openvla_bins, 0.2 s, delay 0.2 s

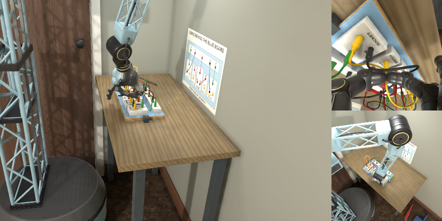R -167 -68 1317, 6 64 77, -95 -20 25, 0, tips 0 -13 158, 30 99 175, 0 8 160, -30 102 173. Camera 616, 8 -89 -44

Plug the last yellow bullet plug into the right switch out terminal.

129 126 126 128 128 128 22 128 121 131 128 136 121 128 137 132 128 132 124
